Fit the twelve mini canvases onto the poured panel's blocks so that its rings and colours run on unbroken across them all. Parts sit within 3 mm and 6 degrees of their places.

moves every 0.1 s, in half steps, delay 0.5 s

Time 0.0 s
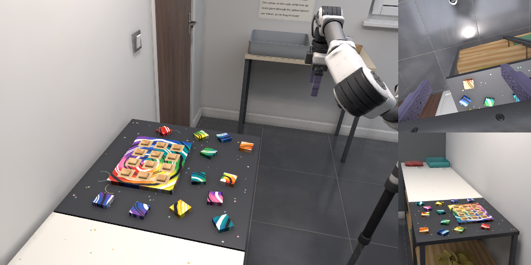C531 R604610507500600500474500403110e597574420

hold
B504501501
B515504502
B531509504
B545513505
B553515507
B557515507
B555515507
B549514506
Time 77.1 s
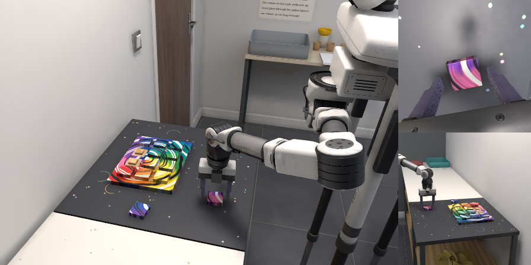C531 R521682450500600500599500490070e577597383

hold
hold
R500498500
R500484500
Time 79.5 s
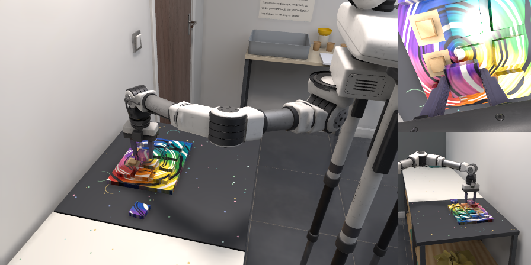C531 R455671489501600500598499480049e523601425

hold
hold
R500500500
hold
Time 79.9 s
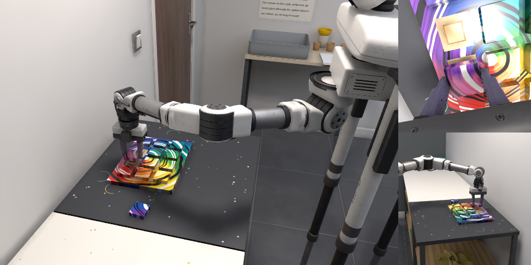C531 R447676493501600500598499479049e517606437

R500504500
R498510499
R498516499
R500516500
R500516500
R500514500
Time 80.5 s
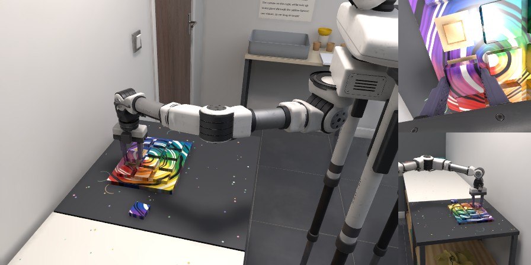C531 R447676493500600500598500479049e517606437

R500510500
R498508499
R498504499500500500506
hold
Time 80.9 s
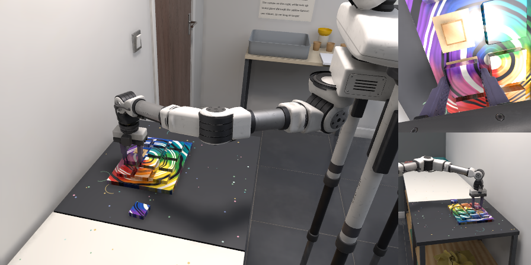C531 R447679493500600500598500479049e517608437

hold
hold
hold
hold
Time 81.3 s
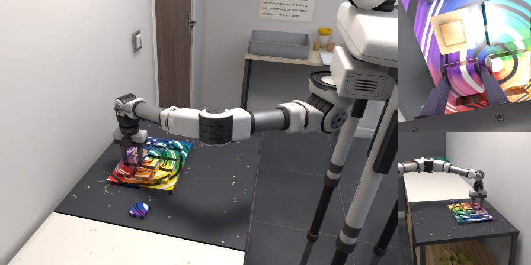C531 R447681493500600500598500479049e517609437

R500488500
R500468500
R502458492500494500500
R507464479500484500500
R512476450500466500515
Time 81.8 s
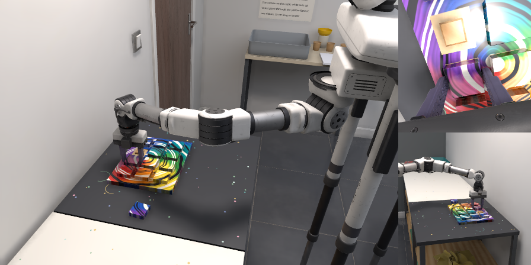C531 R447682493500600500598500479055e517609437

R520482418500442500500
R526488392500422500500
R529494378500414500500
R531498374501410498500
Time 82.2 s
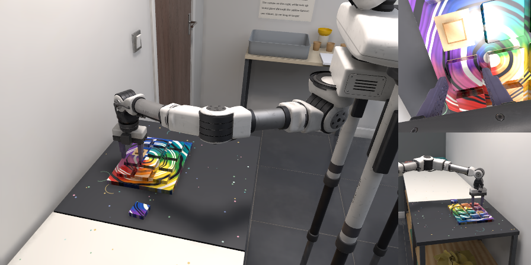C531 R447676493500600500598500480055e517606437

R531500374501408498500
R529502378500412500500
R528508384498416499500
R523514404499430497500
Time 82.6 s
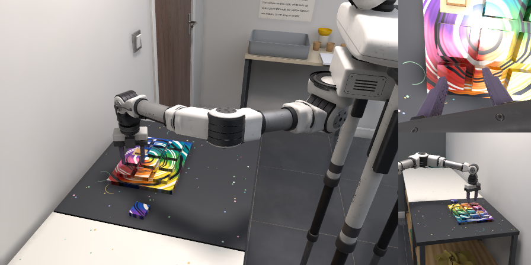C531 R451672477500600500598500519055e524602424

R516518434501452498500
R509518464500474500500
R505516487
R501512498
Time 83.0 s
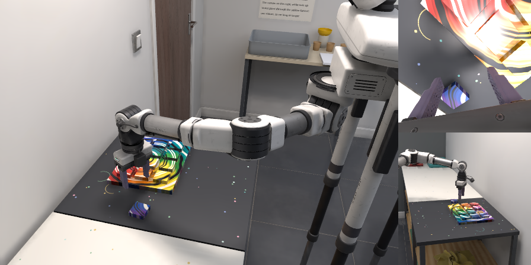C531 R458672451500600501566500575070e536599407

hold
hold
hold
R499512497
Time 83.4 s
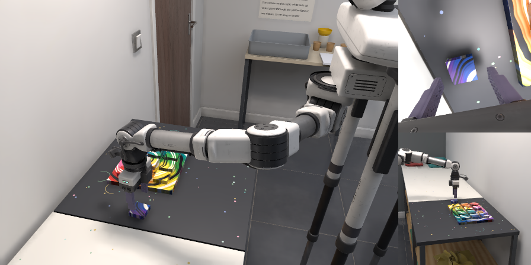C531 R461675435500600501533499594070e543599400

R499526497500498500500
R499538497
R500540500500500500500
R500532500
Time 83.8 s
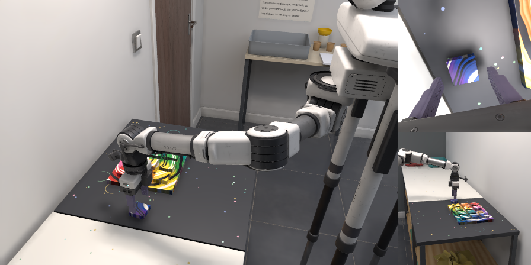C531 R462677435500600500533500594070e543600400

R500518500500500500478
hold
hold
hold
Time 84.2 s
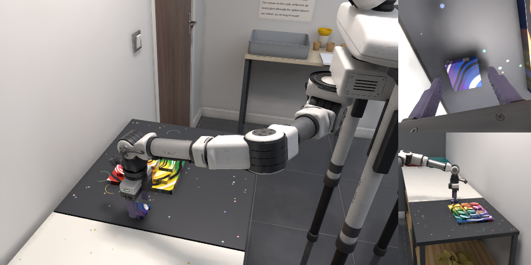C531 R461683435500600500532500595070e543602400

hold
hold
R500498500
R500484500
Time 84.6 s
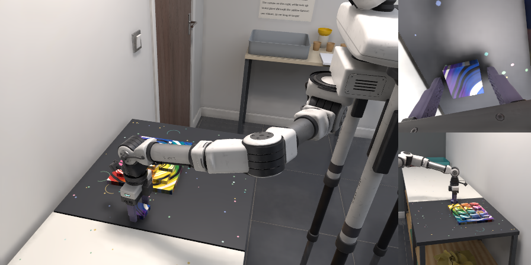C531 R461686435500600500532499595070e542605400

R499468502500502500500
R499450515500510500500
R495440536500520500500
R490446571500538500500
R486460601500556500500
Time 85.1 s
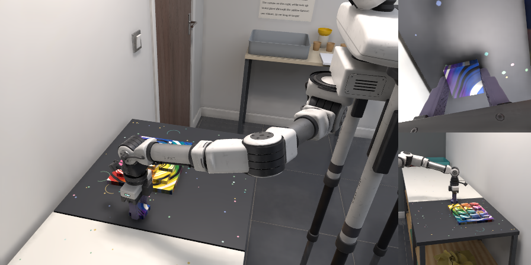C531 R461686435500600500532499595049e542604400

R483476624500568500500
R480486629500572500500
R481496632500574500500
R481500632500574500500
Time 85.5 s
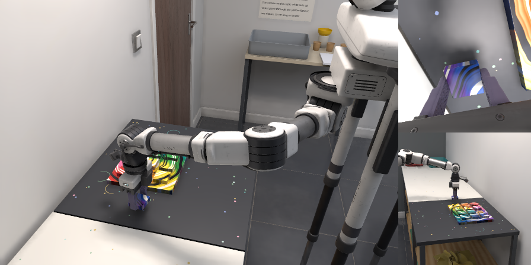C531 R461676438500600500539500592049e542600401

R481500632502574501500
R482502630502572501500
R483506624502570501500
R485512616500564500500
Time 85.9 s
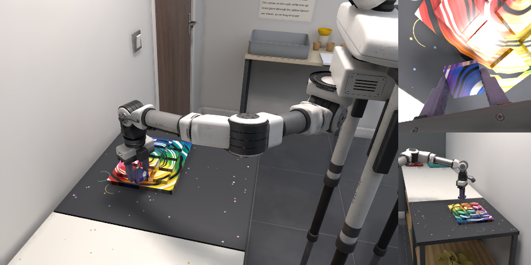C531 R457670462500600500576500565049e532598412

R489520587500548500500
R493524553501530503500
R496522521501514503500
R499516506
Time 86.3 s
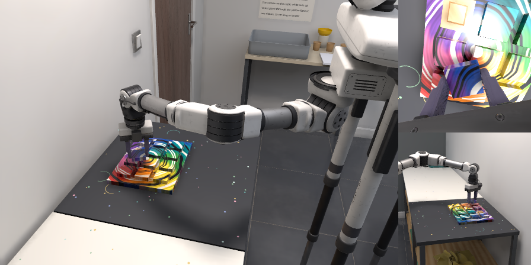C531 R453670490500600500599500516049e520601430

R500510500
hold
hold
hold
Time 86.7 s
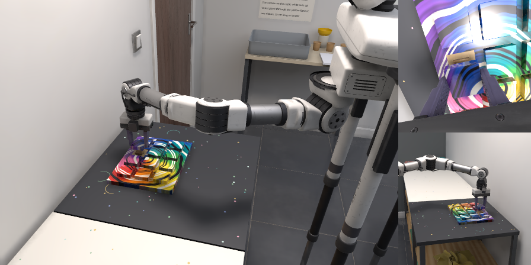C531 R450674509500600500598500480049e514605445

hold
R500504500
R501510503
R501514503
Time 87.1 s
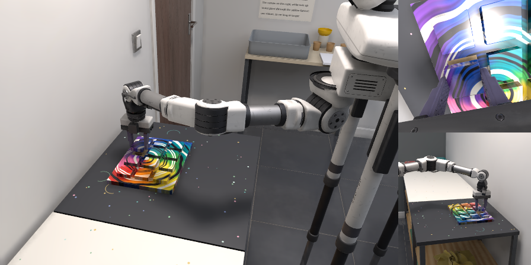C531 R450676510500600500598500478049e514606446

R499516502
R500516500
R500512500
R500508500
R500508500500500500506
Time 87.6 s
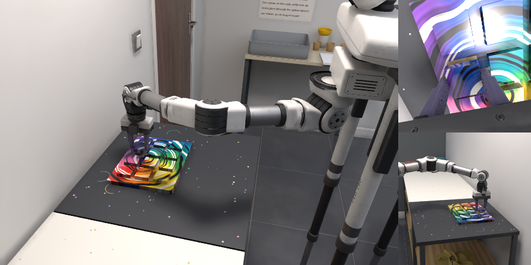C531 R450678510500600500598500478049e514607446

hold
hold
hold
hold
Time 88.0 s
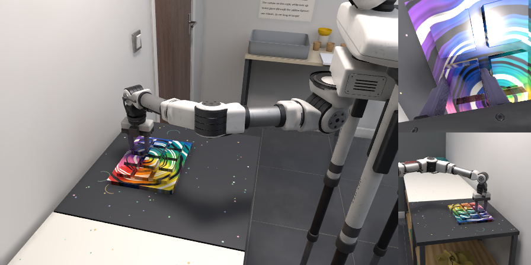C531 R450680510500600500598500478049e514608446

hold
R498496499
R500478500
R500458500
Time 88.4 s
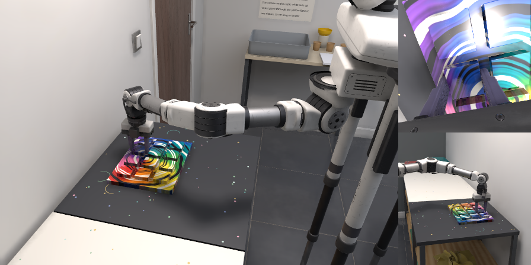C531 R450681510500600500598500478051e514609446

R503448504
R506446510500500500535
R515438519
R518430530
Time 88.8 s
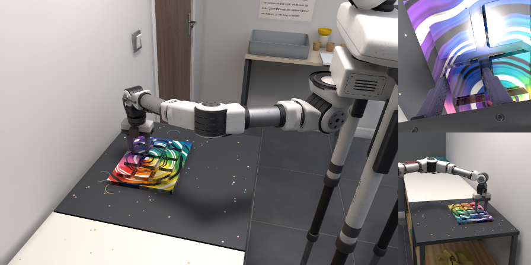C531 R450680510500600500598500478055e514609446

R525426538
R530428547
R534436551
R536444552
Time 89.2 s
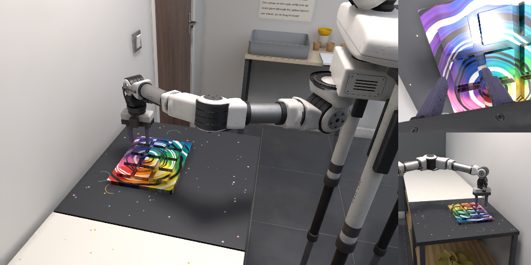C531 R451670511500600500598500478055e514604446

R532458548
R528472542
R515486523
hold
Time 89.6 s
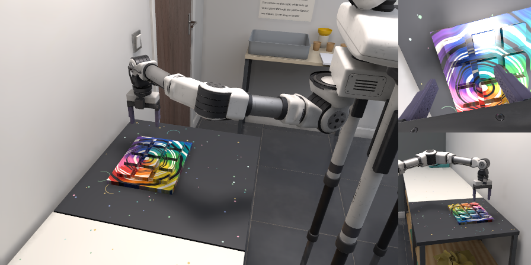C531 R457654520500600500598500478090e515596449

R500500500
hold
hold
hold
